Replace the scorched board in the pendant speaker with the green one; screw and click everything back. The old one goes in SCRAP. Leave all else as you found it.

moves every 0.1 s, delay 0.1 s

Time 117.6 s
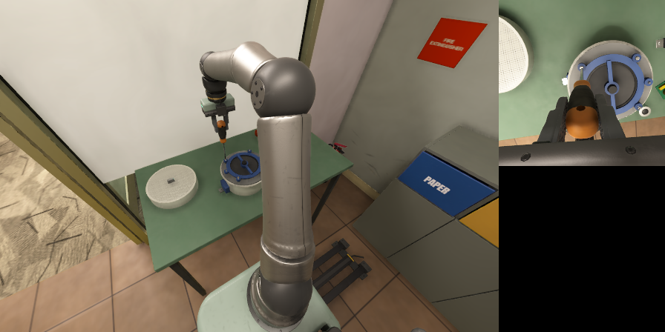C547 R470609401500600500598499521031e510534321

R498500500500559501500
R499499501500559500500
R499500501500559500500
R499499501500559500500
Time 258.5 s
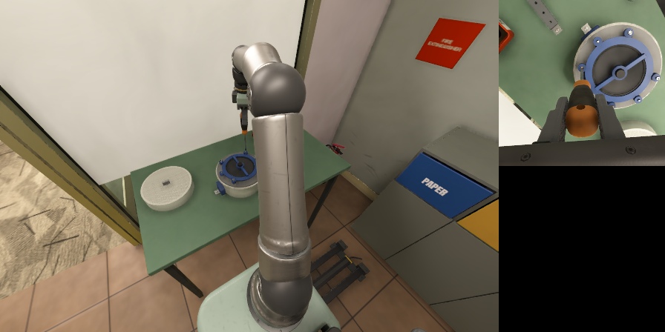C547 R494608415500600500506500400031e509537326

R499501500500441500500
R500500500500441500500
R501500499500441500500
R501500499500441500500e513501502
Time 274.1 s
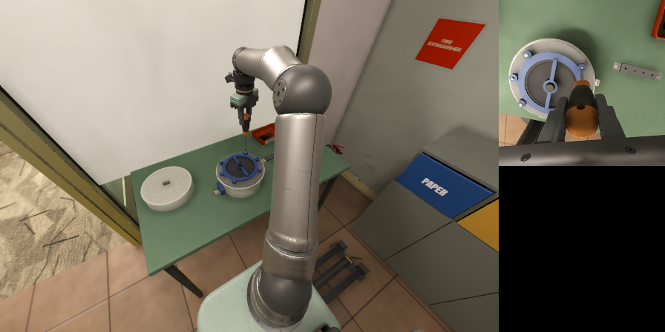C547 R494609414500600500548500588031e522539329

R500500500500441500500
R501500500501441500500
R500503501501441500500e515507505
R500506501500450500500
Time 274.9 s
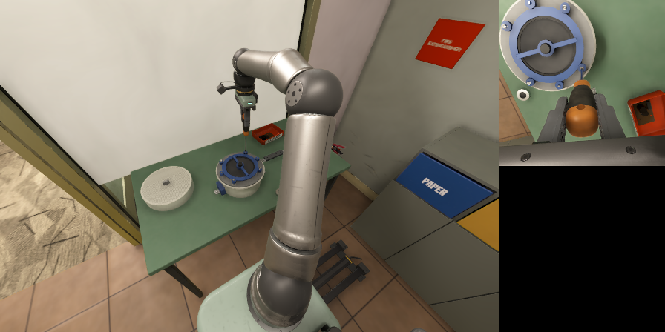C547 R494610415500600500488500599031e526540330

R499502500500560500500
R499502500499560500500
R499502500500560500500
R499502499500560500500e491497497
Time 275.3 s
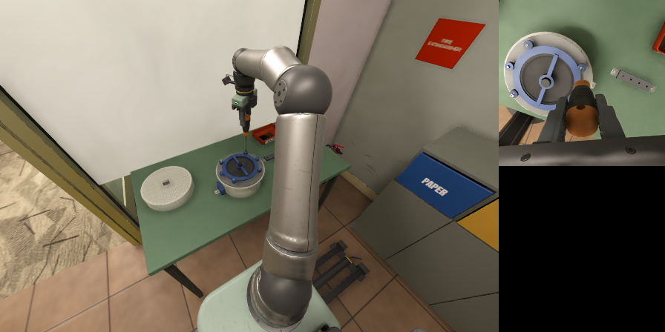C547 R494610414500600500570500572031e520539328

R499502500500560500500
R499502500500560501500
R499502500500560500500
R499502501500560500500
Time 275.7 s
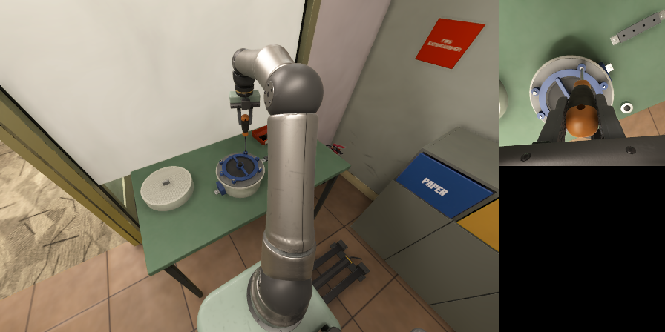C547 R494610414500600500600500501031e517538328

R499502501500560501500
R499502501500560501500
R499502501500560500500
R499502501500560500500
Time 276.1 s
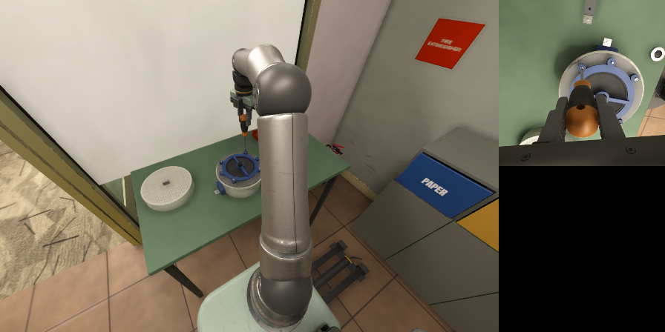C547 R494610415500600500554500416031e510538327

R500502501501560500500e493499498
R500502501501560500500
R500502501500560501500
R500502501500560500500
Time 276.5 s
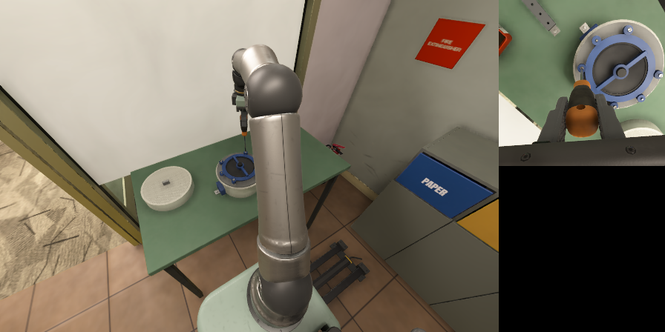C547 R494610415500600500468500405031e507538327

R500502501500560500500
R500502500500556500500
R500502500501536500500
hold
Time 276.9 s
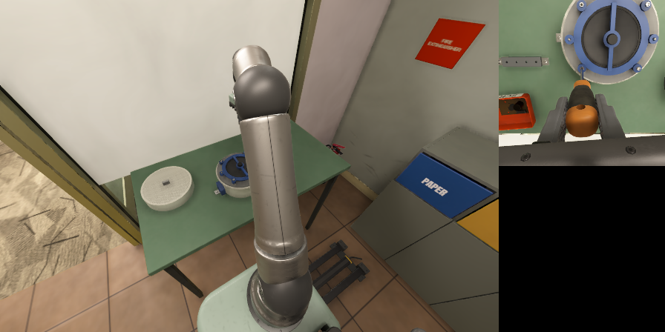C547 R494610415500600500414500449031e503538326

hold
R500502501500501500500
hold
R500501500
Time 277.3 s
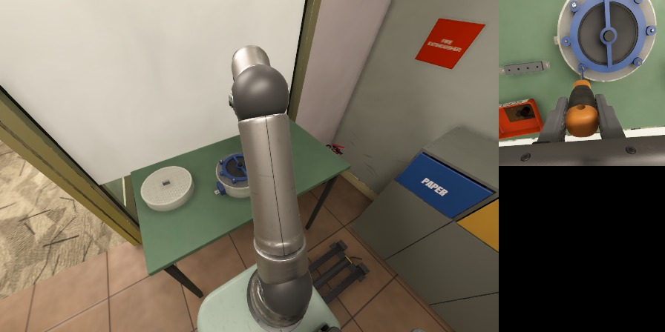C547 R494610415500600500412500453031e502538326

R500493500
R500484500500496500500
R499484499500477500500
R497491498500457500500
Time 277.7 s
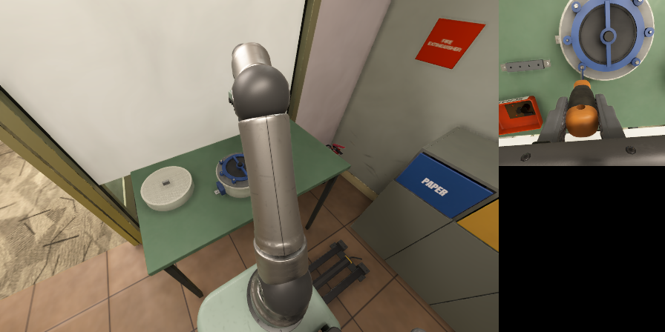C547 R494606415500600500415500447031e503538325

R495496498500447500500
R493497497500445500500
R492498495500445500500
R490498493500445500500e510497497
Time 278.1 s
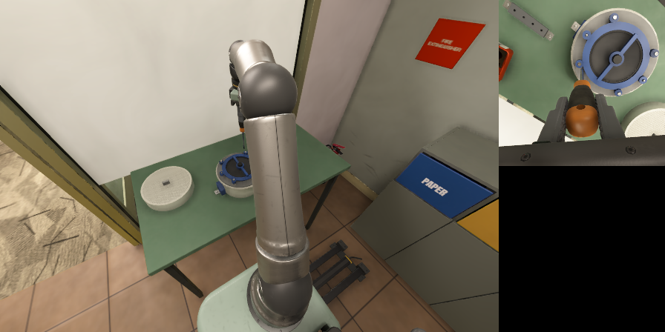C547 R491605414500600500478500402031e505537325

R488498492500445500500
R488499492500446500500
R486499492500446500500
R486499491500445500500
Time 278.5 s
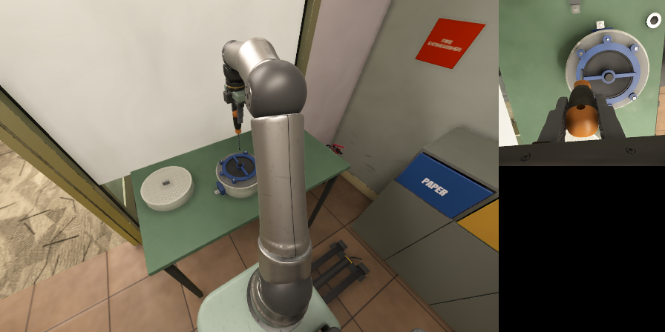C547 R485604410500600500566500425031e509535323

R485500490499445500500
R485500490499445500500
R485500491500446500500
R485500491500446500500
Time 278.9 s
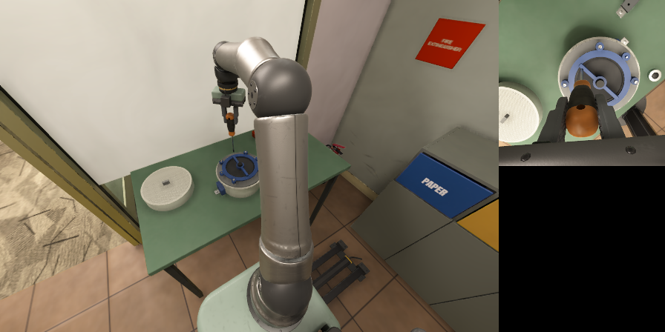C547 R480604406500600500599500488031e510534322

R485500491500445500500
R486501492500445500500e507500501
R487501492500446500500
R488502493500446500500
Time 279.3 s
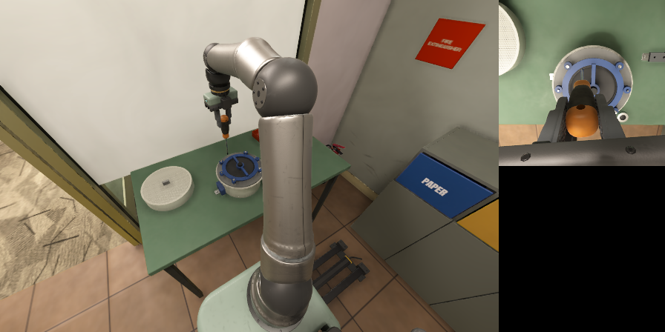C547 R473604402500600500576500565031e512534321

R488502494500445500500
R489502494500445500500
R492502495500445500500
R493502496500445500500
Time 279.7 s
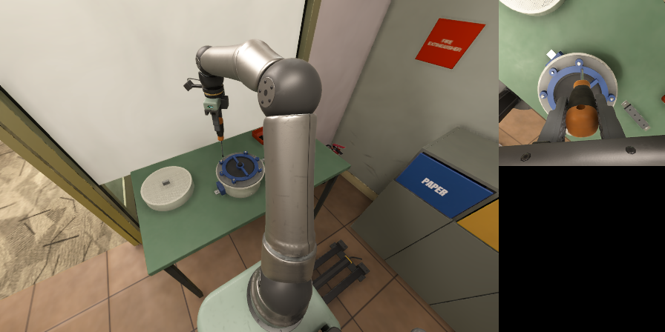C547 R468605400500600500502500600031e514535322

R495503498500446500500e511505508
R497503499500446500500
R499505500500445500500
R499506500500445500500
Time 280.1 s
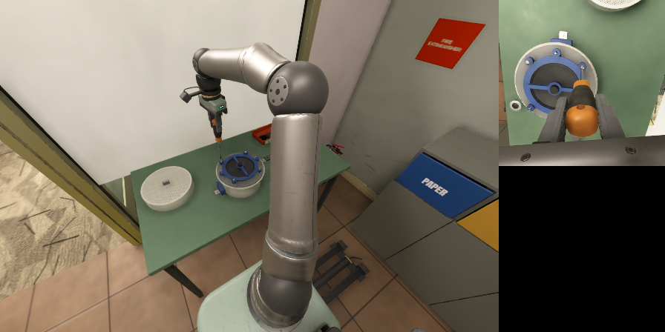C547 R466607399500600500421500561031e519537326

R499505501500445500500
R500504501500449500500
R500505500500468500500
R500505500500493501500
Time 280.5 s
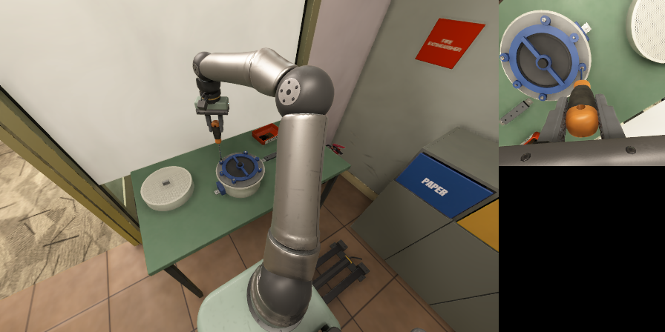C547 R466609399500600500400500496031e523540329

R500504500500523500500
R500503500500546500500
R500503499500556500500
R500503499500558500500e491495493
